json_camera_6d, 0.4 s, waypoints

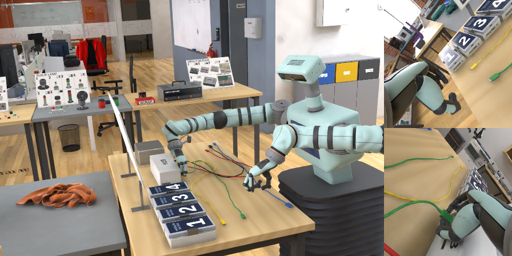R -39 201 1693, 5 96 27, 29 25 -92, 8, tips 17 24 91, 15 51 92, 5 38 53. L 212 204 1282, 5 96 28, 96 -13 25, 15, tips 14 -20 90, 14 -58 92, 5 -37 62. Base. Camera 696, -5 -96 -28
{"right": {"position": [-0.039, 0.201, 1.693], "rotation": [0.956, -0.124, 0.267, 0.290, 0.250, -0.924], "gripper": 0.008, "thumb": [0.017, 0.024, 0.091], "index": [0.015, 0.051, 0.092], "middle": [0.005, 0.038, 0.053]}, "left": {"position": [0.212, 0.204, 1.282], "rotation": [-0.276, -0.253, 0.927, 0.960, -0.127, 0.251], "gripper": 0.015, "thumb": [0.014, -0.020, 0.090], "index": [0.014, -0.058, 0.092], "middle": [0.005, -0.037, 0.062]}, "base": [0.000, 0.000, 0.000]}

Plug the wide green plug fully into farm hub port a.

{"right": {"position": [-0.028, 0.201, 1.697], "rotation": [0.957, -0.128, 0.261, 0.286, 0.250, -0.925], "gripper": 0.012, "thumb": [0.016, 0.023, 0.091], "index": [0.015, 0.054, 0.092], "middle": [0.006, 0.037, 0.054]}, "left": {"position": [0.212, 0.204, 1.282], "rotation": [-0.276, -0.252, 0.927, 0.960, -0.126, 0.252], "gripper": 0.015, "thumb": [0.014, -0.021, 0.091], "index": [0.014, -0.058, 0.092], "middle": [0.005, -0.037, 0.062]}, "base": [0.000, 0.000, 0.000]}
